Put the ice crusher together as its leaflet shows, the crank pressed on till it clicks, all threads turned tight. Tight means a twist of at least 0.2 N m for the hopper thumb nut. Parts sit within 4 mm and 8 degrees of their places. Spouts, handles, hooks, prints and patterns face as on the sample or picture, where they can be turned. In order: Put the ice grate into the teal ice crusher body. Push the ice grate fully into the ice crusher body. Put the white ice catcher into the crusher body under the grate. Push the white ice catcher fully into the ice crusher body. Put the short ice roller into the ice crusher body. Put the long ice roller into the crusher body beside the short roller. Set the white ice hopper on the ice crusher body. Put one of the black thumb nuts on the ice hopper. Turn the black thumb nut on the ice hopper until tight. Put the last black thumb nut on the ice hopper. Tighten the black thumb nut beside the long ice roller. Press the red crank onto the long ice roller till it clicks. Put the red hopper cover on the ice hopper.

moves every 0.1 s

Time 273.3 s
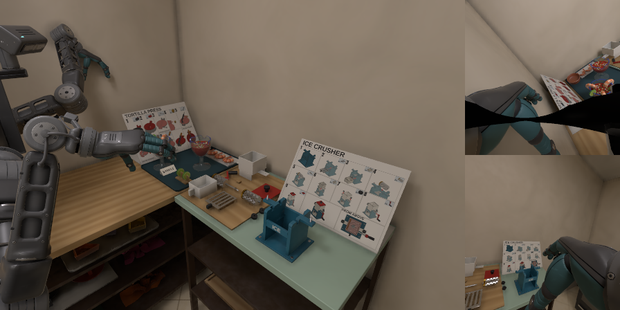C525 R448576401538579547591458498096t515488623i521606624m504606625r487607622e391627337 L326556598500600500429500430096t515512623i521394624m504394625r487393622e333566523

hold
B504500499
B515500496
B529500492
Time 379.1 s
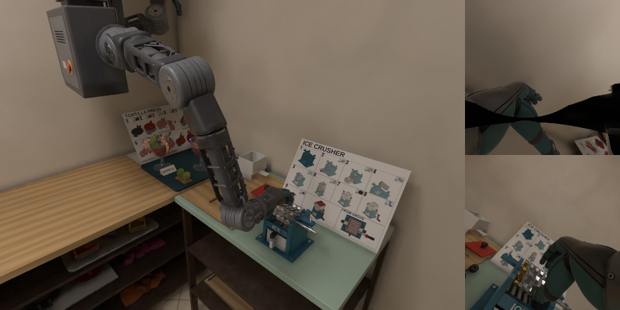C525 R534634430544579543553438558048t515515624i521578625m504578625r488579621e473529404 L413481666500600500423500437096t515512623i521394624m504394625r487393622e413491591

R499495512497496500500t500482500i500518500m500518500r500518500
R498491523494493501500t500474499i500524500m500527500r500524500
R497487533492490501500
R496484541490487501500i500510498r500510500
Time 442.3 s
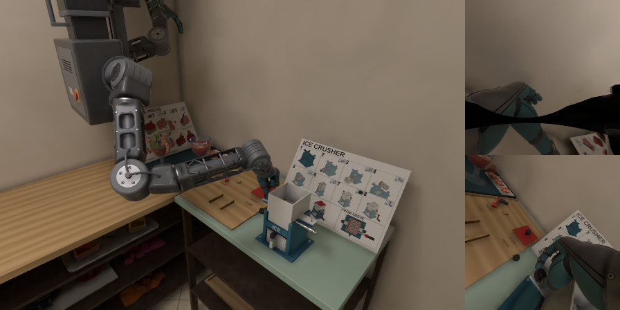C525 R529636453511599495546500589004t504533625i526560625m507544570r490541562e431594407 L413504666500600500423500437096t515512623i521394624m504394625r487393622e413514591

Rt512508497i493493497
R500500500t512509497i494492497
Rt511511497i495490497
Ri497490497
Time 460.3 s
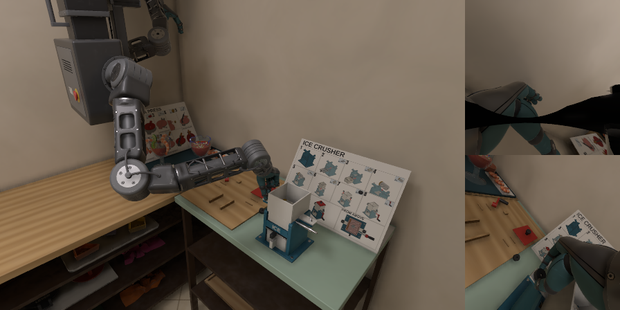C525 R529636453511599495546500589010t514529625i516565626m507544570r490541562e431594407 L413504666500600500423500437096t515512623i521394624m504394625r487393622e413514591

Rt503495500i499504500
Rt499495500i500504499
R500500500t493497500i506501500
Rt486502500i512497500
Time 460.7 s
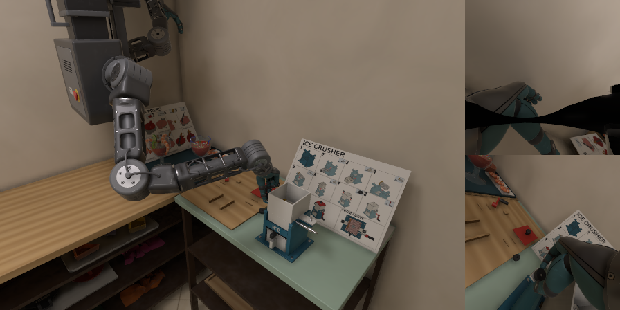C525 R529636453511599495546500589017t515525624i517569625m507544570r490541562e431594407 L413504666500600500423500437096t515512623i521394624m504394625r487393622e413514591

Rt484507500i515493500
Rt489509500i511492500
Rt498510500i503492499
Rt506511499i496490498
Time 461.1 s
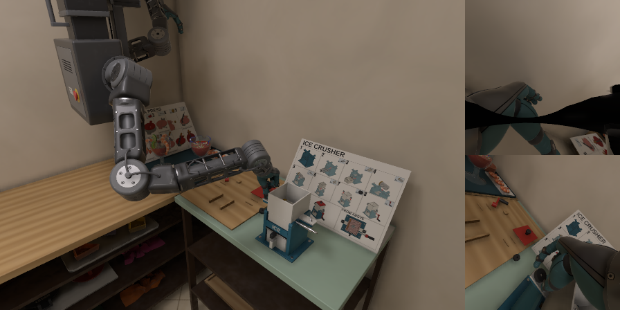C525 R529636453511599495546500589004t500533625i532561625m507544570r490541562e431594407 L413504666500600500423500437096t515512623i521394624m504394625r487393622e413514591

Rt509511499i493489497
Rt510507500i495492498
Rt510507499i495493497
Rt510507499i494494497
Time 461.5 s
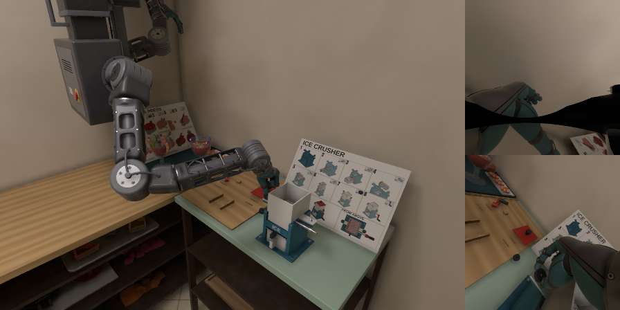C525 R529636453511599495546500589003t503534625i529559625m507544570r490541562e431594407 L413504666500600500423500437096t515512623i521394624m504394625r487393622e413514591

Rt511507498i494494497
Rt511508497i493493497
Rt512509497i493492497
Rt511510497i493491497
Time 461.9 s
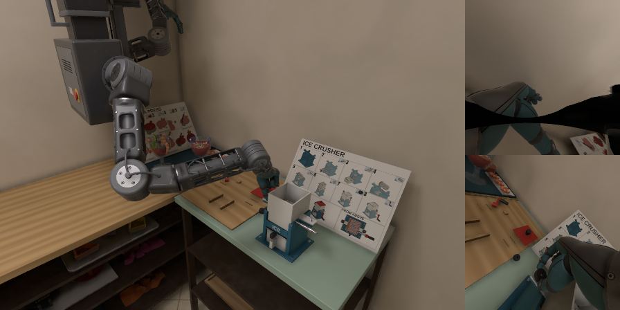C525 R529636453511599495546500589009t509530625i522563625m507544570r490541562e431594407 L413504666500600500423500437096t515512623i521394624m504394625r487393622e413514591

Rt510512497
Rt509512496
Rt503499499i498501499
Rt502496499i498504499
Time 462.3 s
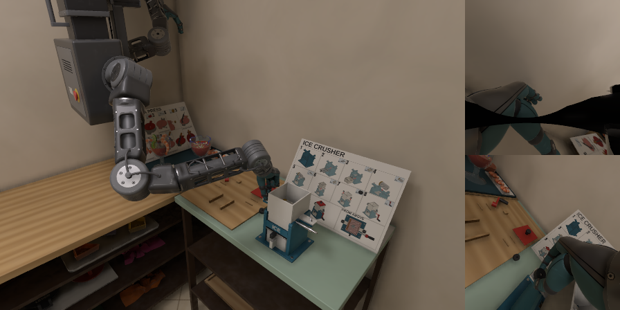C525 R529636453511599495546500589011t516529624i516566626m507544570r490541562e431594407 L413504666500600500423500437096t515512623i521394624m504394625r487393622e413514591

Rt501495500i499504499
Rt496497500i504503500
Rt488501500i510499500
Rt484506500i515495500
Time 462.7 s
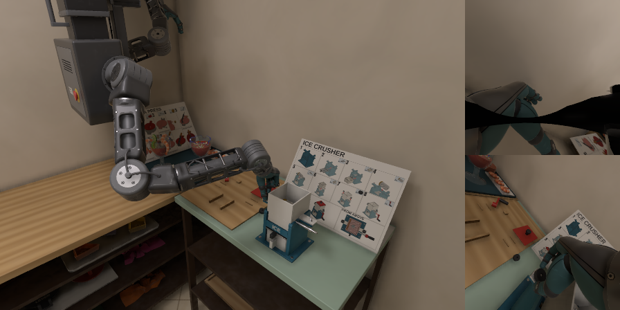C525 R529636453511599495546500589017t512525624i519569625m507544570r490541562e431594407 L413504666500600500423500437096t515512623i521394624m504394625r487393622e413514591

Rt485508500i513492500
Rt494509500i506492500
Rt503510500i498490499
Rt509512499i494489497
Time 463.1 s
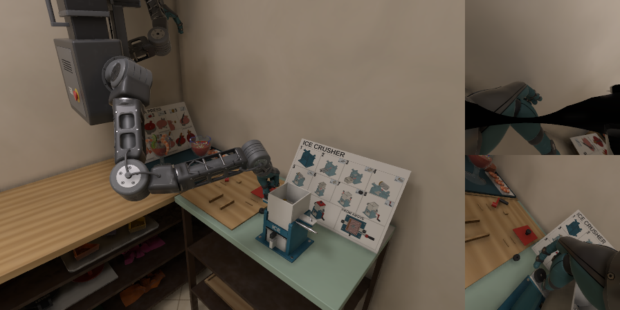C525 R529636453511599495546500589002t500534625i531559625m507544570r490541562e431594407 L413504666500600500423500437096t515512623i521394624m504394625r487393622e413514591

Rt511508500
Ri495494498
Rt511506499
Rt511506498i494494497
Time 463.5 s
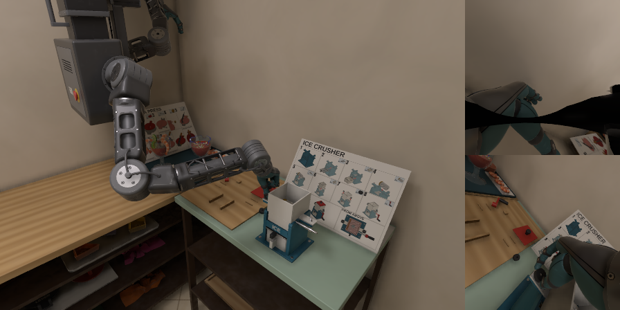C525 R529636453511599495546500589002t502534625i528559625m507544570r490541562e431594407 L413504666500600500423500437096t515512623i521394624m504394625r487393622e413514591

Rt512507498i494494497
Rt512508497i493493496
Rt512509497i494492497
Rt511510497i494491497
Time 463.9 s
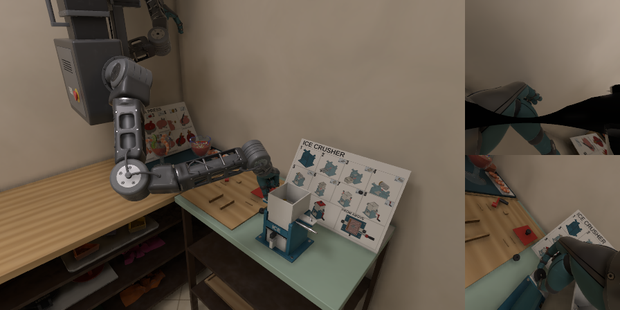C525 R529636453511599495546500589008t510530625i521563625m507544570r490541562e431594407 L413504666500600500423500437096t515512623i521394624m504394625r487393622e413514591

Rt510511497
Rt505499500i497501500
Rt503497500i498503500
Rt502495500i499505500
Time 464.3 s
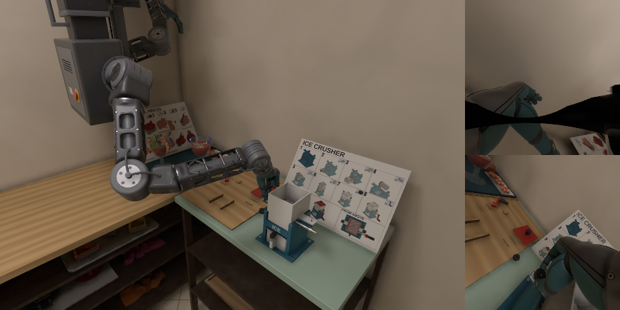C525 R529636453511599495546500589012t516528625i515566625m507544570r490541562e431594407 L413504666500600500423500437096t515512623i521394624m504394625r487393622e413514591

Rt498496500i501503500
Rt491499500i508501500
Rt485503500i514496500
Rt484507499i515493499
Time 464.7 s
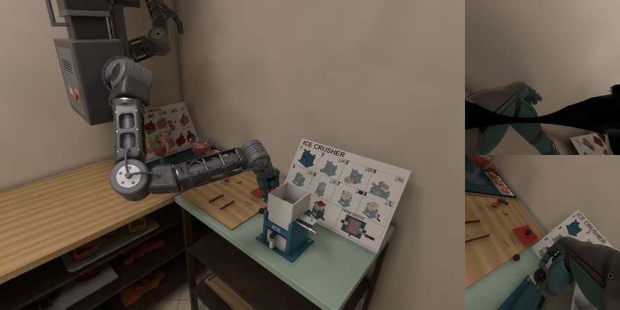C525 R529636453511599495546500589015t508526625i523568626m507544570r490541562e431594407 L413504666500600500423500437096t515512623i521394624m504394625r487393622e413514591

Rt491509499i509492499
Rt500510500i501491499
Rt507511500i495489498
Rt509511499i493489497
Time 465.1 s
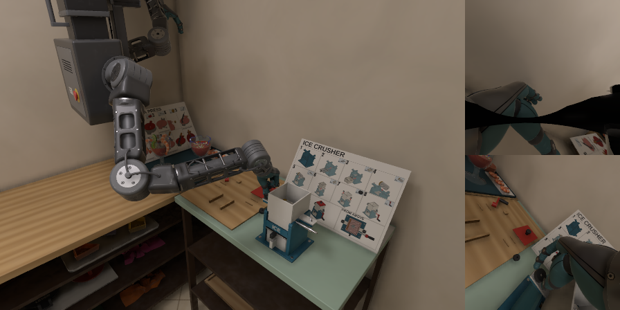C525 R529636453511599495546500589001t501535625i530558625m507544570r490541562e431594407 L413504666500600500423500437096t515512623i521394624m504394625r487393622e413514591

Rt510507500i495493498
Rt510506499i495494497
Rt511506499i495494497
Rt512507498i494494497
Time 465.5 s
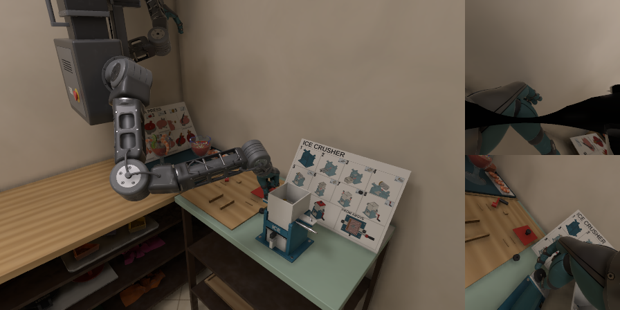C525 R529636453511599495546500589003t503534625i527560625m507544570r490541562e431594407 L413504666500600500423500437096t515512623i521394624m504394625r487393622e413514591

Rt512507498i493493497
Rt512508497i493492497
Rt512510497i494491497
Rt511511497i495490497
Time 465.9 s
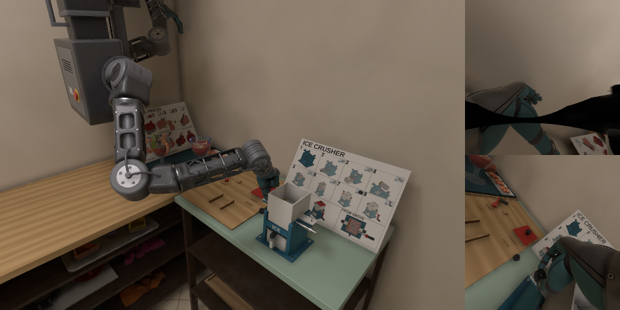C525 R529636453511599495546500589009t509530625i520564625m507544570r490541562e431594407 L413504666500600500423500437096t515512623i521394624m504394625r487393622e413514591

hold
Rt505498500i498501500
Rt503495499i499504499
Rt500495499i500504499
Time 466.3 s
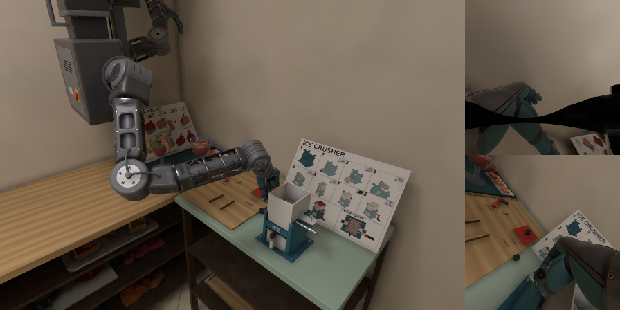C525 R529636453511599495546500589013t517527625i515567625m507544570r490541562e431594407 L413504666500600500423500437096t515512623i521394624m504394625r487393622e413514591

Rt494497500i505502500
Rt487502500i512499500
Rt484507500i516494500
Rt487509500i512492500
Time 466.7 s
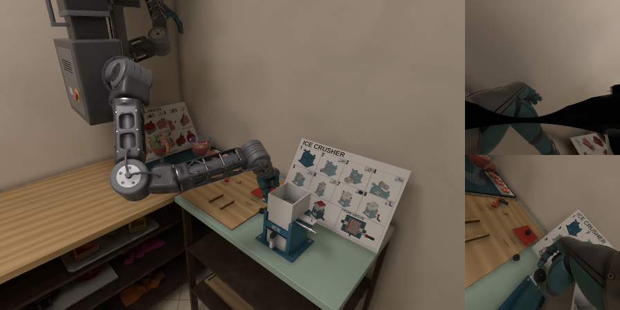C525 R529636453511599495546500589014t505527625i526567625m507544570r490541562e431594407 L413504666500600500423500437096t515512623i521394624m504394625r487393622e413514591

Rt496509500i504491499
Rt505511499i497490498
Rt509512499i493489497
Rt510507500
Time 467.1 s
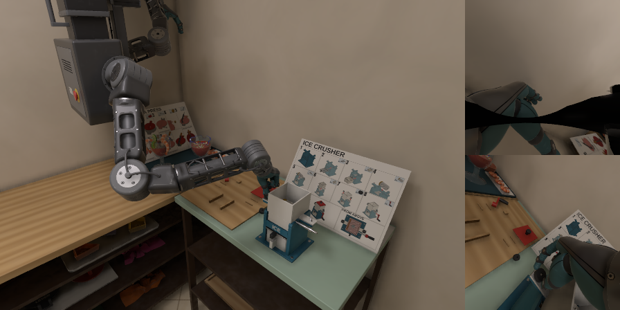C525 R529636453511599495546500589001t501535625i530558624m507544570r490541562e431594407 L413504666500600500423500437096t515512623i521394624m504394625r487393622e413514591

Rt510506500i495493498
Rt511507499i495494498
Rt511507498i494494497
R500501500t511508497i493493496
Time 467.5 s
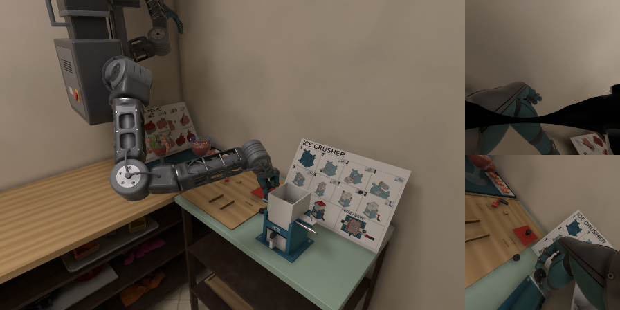C525 R529636453511599495546500589004t504533625i527560625m507544570r490541562e431594407 L413504666500600500423500437096t515512623i521394624m504394625r487393622e413514591

Rt512509497i493493497
Rt512510497i494492497
Rt511511497i495490497
hold
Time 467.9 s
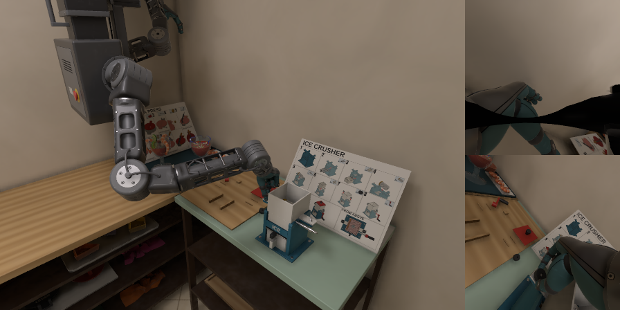C525 R529636453511599495546500589010t513529625i518565625m507544570r490541562e431594407 L413504666500600500423500437096t515512623i521394624m504394625r487393622e413514591

Rt504500500i497500500
Rt502496500i498503500
Rt502495500i499504500
Rt498497499i503503499
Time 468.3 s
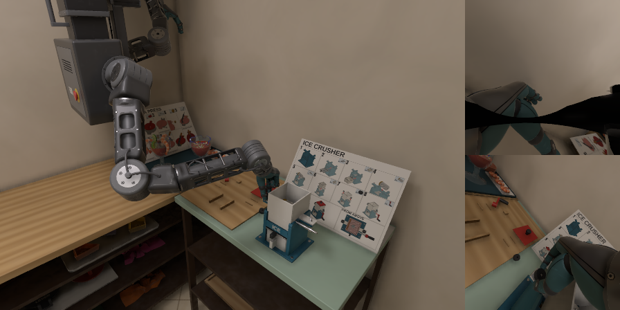C525 R529636453511599495546500589015t517526625i515568625m507544570r490541562e431594407 L413504666500600500423500437096t515512623i521394624m504394625r487393622e413514591

Rt490500499i509500499
Rt484505500i514496500
Rt484507500i514493500
Rt492509500i508492500
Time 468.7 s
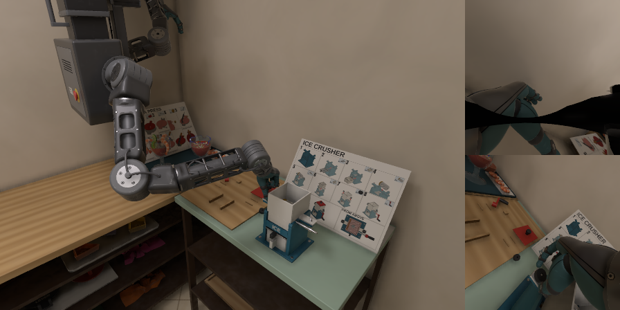C525 R529636453511599495546500589013t504527625i527567625m507544570r490541562e431594407 L413504666500600500423500437096t515512623i521394624m504394625r487393622e413514591

Rt502510500i500490499
Rt508512499i494489497
Rt509511499i493489497
Rt510507500i495493498
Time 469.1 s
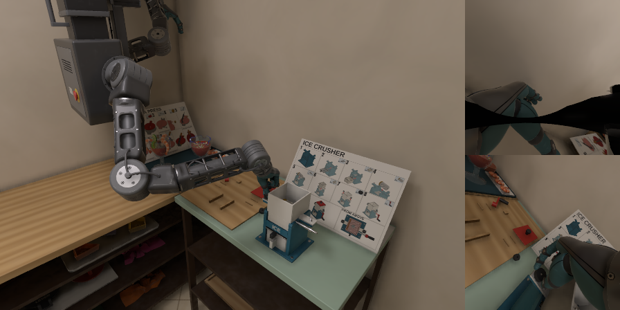C525 R529636453511599495546500589000t501536625i529558624m507544570r490541562e431594407 L413504666500600500423500437096t515512623i521394624m504394625r487393622e413514591

Rt510506499i495494497
Rt512506499i495494497
Rt512507498i494494497
Rt512508497i493494497
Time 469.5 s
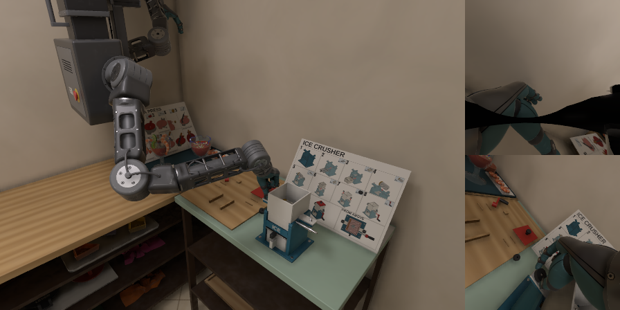C525 R529636453511599495546500589005t505532625i526560625m507544570r490541562e431594407 L413504666500600500423500437096t515512623i521394624m504394625r487393622e413514591

Rt513509497i493493497
Rt512510497i494492497
Rt511511497i496490497
hold
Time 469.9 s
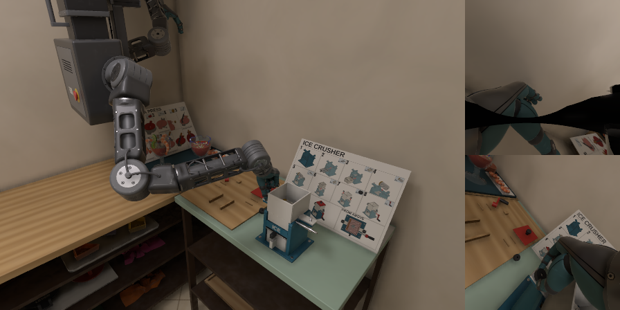C525 R529636453511599495546500589009t512530625i517564625m507544570r490541562e431594407 L413504666500600500423500437096t515512623i521394624m504394625r487393622e413514591

Rt505497500i497503500
Rt504494500i498505500
Rt502495500i500505500
Rt494498500i507502500
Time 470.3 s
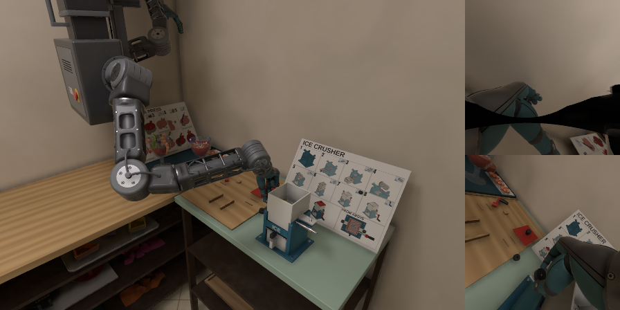C525 R529636453511599495546500589016t516525625i515569625m507544570r490541562e431594407 L413504666500600500423500437096t515512623i521394624m504394625r487393622e413514591

Rt487503500i513497500
Rt484507500i515493500
Rt488508499i510492499
Rt497509500i502491499
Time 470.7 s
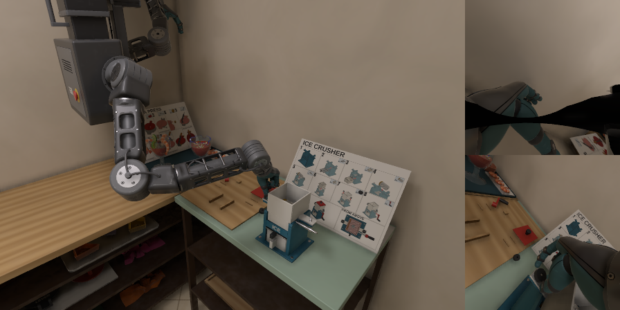C525 R529636453511599495546500589008t500530625i531563625m507544570r490541562e431594407 L413504666500600500423500437096t515512623i521394624m504394625r487393622e413514591

Rt506511500i496490498
Rt510512499i494489497
Rt510507500i495493498
Rt510506499
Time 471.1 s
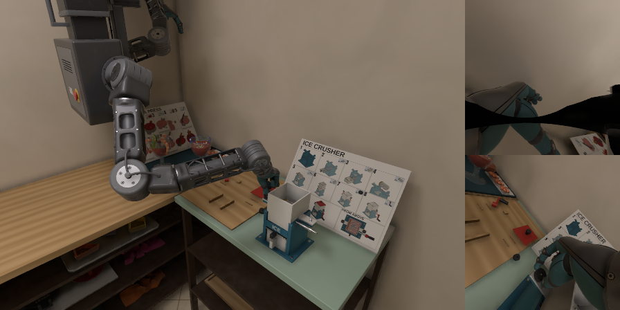C525 R529636453511599495546500589000t501536625i529558625m507544570r490541562e431594407 L413504666500600500423500437096t515512623i521394624m504394625r487393622e413514591

Rt511506499i495494498
Rt512506498i494494497
Rt513506498i493494497
Rt514507498i493494497
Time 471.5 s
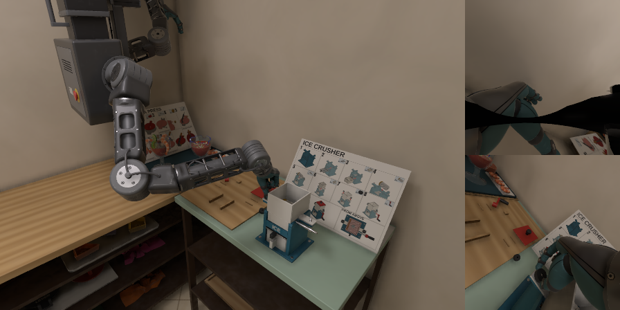C525 R529636453510599495546500589004t503533624i524560625m507544570r490541562e431594407 L413504666500600500423500437096t515512623i521394624m504394625r487393622e413514591

Rt514508498i493493497
Rt514509498i494492497
Rt514510497
Rt511509498i499492498
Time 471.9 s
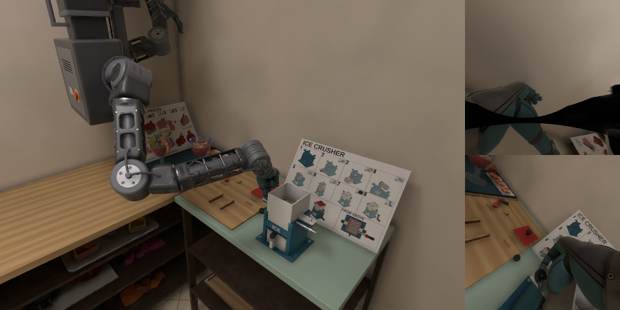C525 R529636453510599495546500589009t507530624i517563625m507544570r490541562e431594407 L413504666500600500423500437096t515512623i521394624m504394625r487393622e413514591

Rt510502499i499499499
Rt510496501i498505500
Rt509495501i498506500
Rt504497500
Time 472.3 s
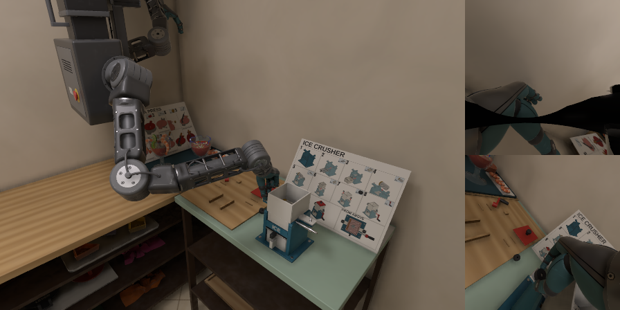C525 R529636453511599495546500589015t516526625i515568625m507544570r490541562e431594407 L413504666500600500423500437096t515512623i521394624m504394625r487393622e413514591

Rt500498500
Rt499499500i501500500
Rt499500500i500499500
Ri500499500m500500501
Rt499500500m500500502r500499504
hold
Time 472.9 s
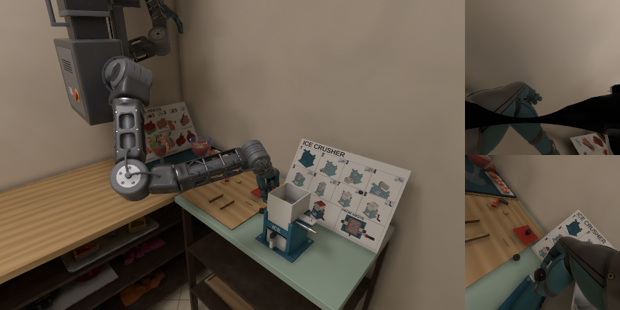C525 R529636453511599495546500589017t516524625i515569625m507544570r490541562e431594407 L413504666500600500423500437096t515512623i521394624m504394625r487393622e413514591

R500499500t499498500i500502500m500500502
R500495500m499500502
R500491500499500499500
R500489501498499497500m500500502
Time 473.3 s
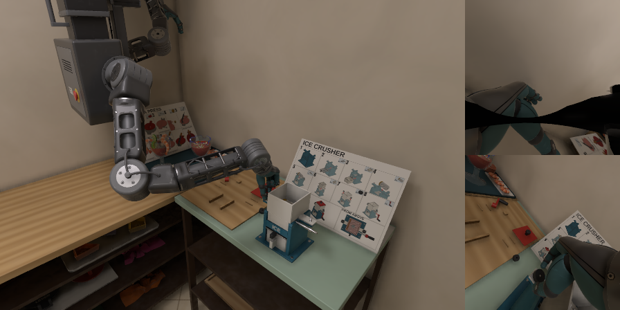C525 R529634453511599494546500589020t515523625i515571625m506544573r490540566e431594407 L413504666500600500423500437096t515512623i521394624m504394625r487393622e413514591

R500490502497499495500
R500493502497499495500m500500501
R500496501498499496500
hold
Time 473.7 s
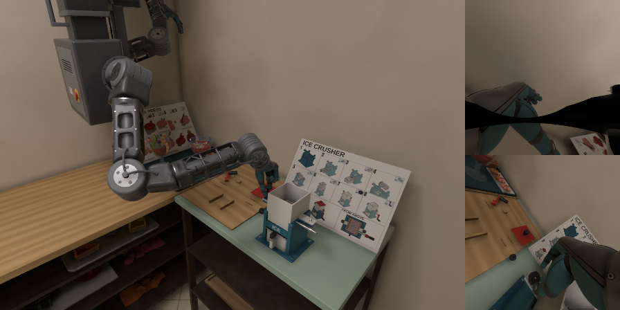C525 R529631453518598491545500589020t515523625i515571625m506543574r490540566e429594406 L413504666500600500423500437096t515512623i521394624m504394625r487393622e413514591

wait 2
Rt500498500i500502501m500500501
Rt500491501i501511502m499501513
Rt500478501i502522501m499513534
Rt500471499i505526499m498544547
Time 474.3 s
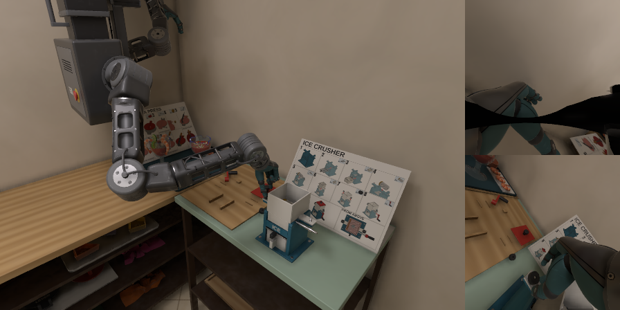C525 R529631453518598491545500589035t515513626i516583627m505544589r490540566e429594406 L413504666500600500423500437096t515512623i521394624m504394625r487393622e413514591

Rt500474497i504521497m500554536
Ri503513497m501549516
Ri504506498m502527502
hold
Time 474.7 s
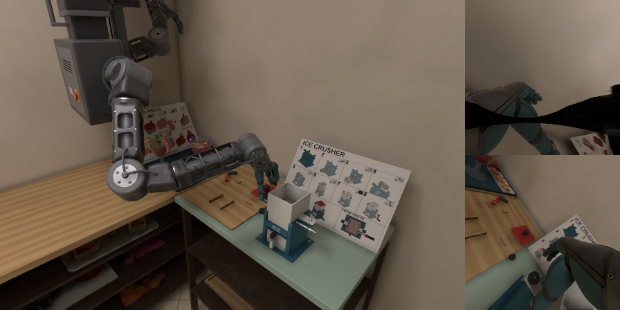C525 R529631453518598491545500589096t515488623i521605624m506603626r490540566e429594406 L413504666500600500423500437096t515512623i521394624m504394625r487393622e413514591

Ri503501500
hold
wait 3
Rt500504501i500497501m500497500
Rt500518501i500484501m500488500
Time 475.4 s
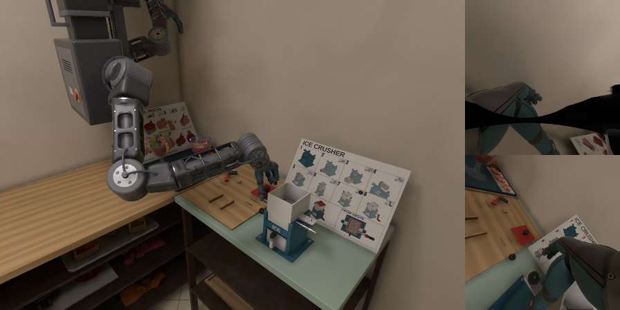C525 R529631453518598491545500589096t515488623i524605624m506606625r490540566e429594406 L413504666500600500423500437096t515512623i521394624m504394625r487393622e413514591

Rt500517501m500488500
Rt500514500i500488500m500488500
Rt500513500i500489500m500488500
Rt500515500i500488500m500488500
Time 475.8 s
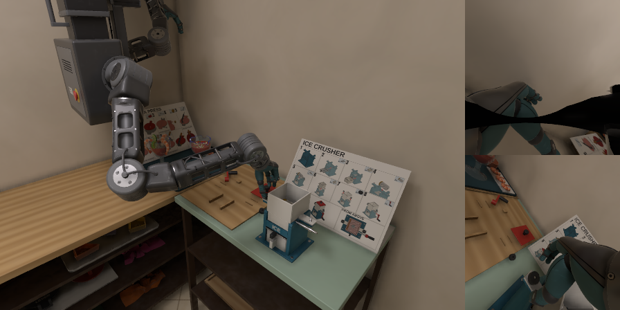C525 R529631453518598491545500589061t515510624i524585626m506588625r490540566e429594406 L413504666500600500423500437096t515512623i521394624m504394625r487393622e413514591

Rt500509500i500488500m500488500
Rt500505500i500494500m500488500
Rt500502500i500495500m500495500
Ri500496500m500495500
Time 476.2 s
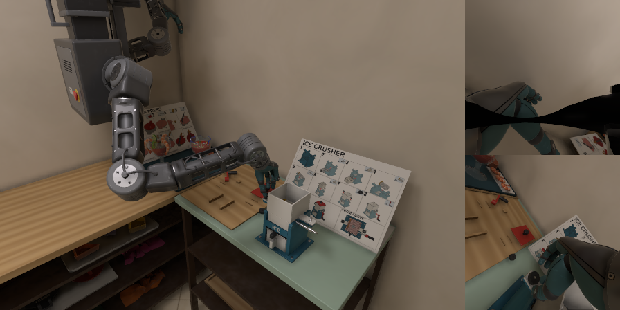C525 R529631453518598491545500589043t515518624i524575625m506576625r490540566e429594406 L413504666500600500423500437096t515512623i521394624m504394625r487393622e413514591

Rt500503500m500497500
Rt500501500i500499500m500498500
Rm500499500
Rt500502500i500498500m500498500
Rt500501500i500499500m500499500
hold
Ri500501500
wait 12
R500501500500499500500
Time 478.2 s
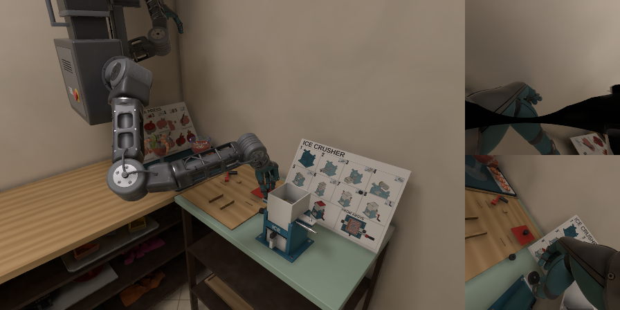C525 R529631453518598491545500589037t515521624i524573625m506573625r490540566e429594406 L413504666500600500423500437096t515512623i521394624m504394625r487393622e413514591

R500501500500497500500
R500502500500493500500
R500503500500489499500
R500504499500486500500
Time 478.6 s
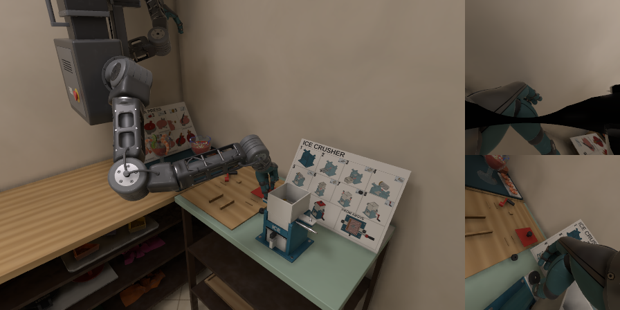C525 R529632454520598493534500594037t515521624i524573625m506573625r490540566e431593406 L413504666500600500423500437096t515512623i521394624m504394625r487393622e413514591

R499504499500485500500
R500504499500484500500
R499505500500484500500
R500505500500486500500
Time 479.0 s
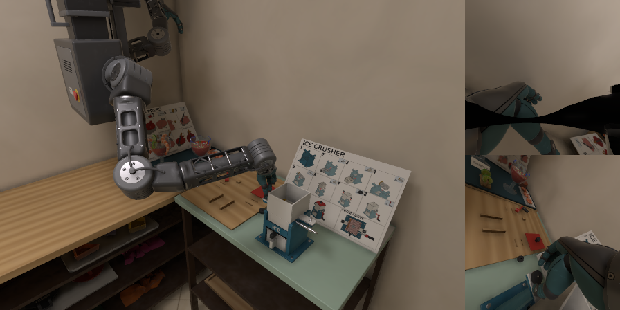C525 R529634453521598497514500599037t515521624i524573625m506573625r490540566e435591405 L413504666500600500423500437096t515512623i521394624m504394625r487393622e413514591

R500504500500489500500
R500505500500493500500
R500507499500497500500
R499506499
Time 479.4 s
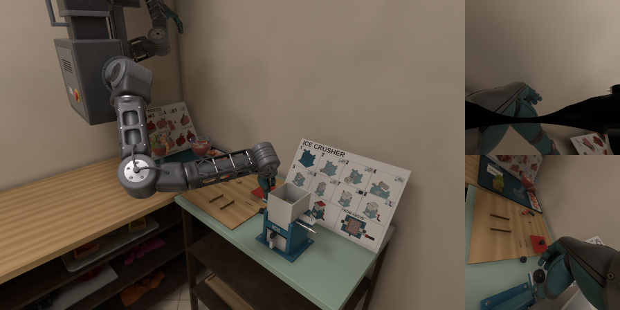C525 R529637453521598500503500600037t515521624i524573625m506573625r490540566e437590405 L413504666500600500423500437096t515512623i521394624m504394625r487393622e413514591

R499503500
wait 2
Rt500502500i500497500m500498500
Rt500504500i500495500m500495500
Rt500504500i500495500
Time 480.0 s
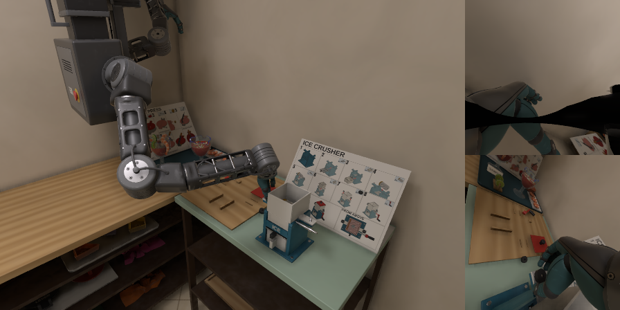C525 R529637453521598500503500600031t515523624i524569625m506569625r490540566e437590405 L413504666500600500423500437096t515512623i521394624m504394625r487393622e413514591

Rt500504500i500495500m500495500
Rt500504500i500495500m500495500
Rt500504500i500495500m500495500
Rt500504500i500495500m500495500
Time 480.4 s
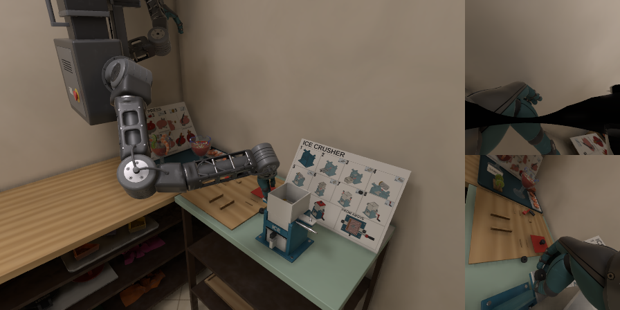C525 R529637453521598500503500600023t515526624i524564626m506564625r490540566e437590405 L413504666500600500423500437096t515512623i521394624m504394625r487393622e413514591

Rt500499500i500495500m500495500
Rt500501500i500498500m500499500
Rt501514496i499494498m500494497r500500499
Rt502526492i498490496m499489495r500500497
Rt503532488i497486494m499486493
Rm499486493r500500497
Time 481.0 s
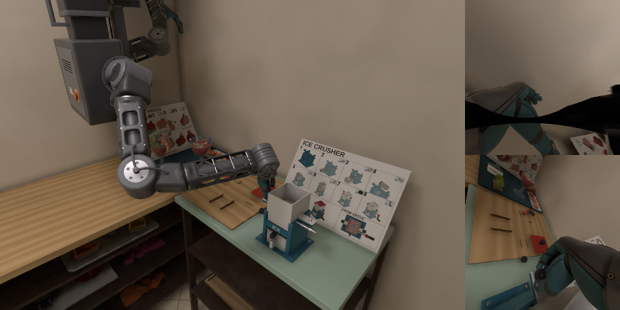C525 R529637453521598499503500600018t515529624i524561625m506562625r490540563e437590405 L413504666500600500423500437096t515512623i521394624m504394625r487393622e413514591

Ri498485495m500485493r500500497
hold
Rr500500497
hold
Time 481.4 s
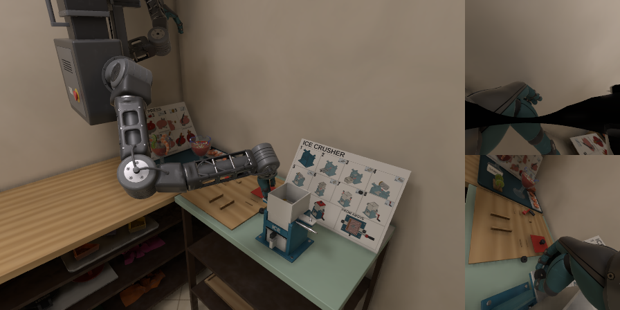C525 R529637453521598500503500600017t515529624i525560625m507562625r490540560e437590405 L413504666500600500423500437096t515512623i521394624m504394625r487393622e413514591

Rt503531488r500501497
R500500501500503500500
R500499501500509501500
R500499501500513501500r500501499
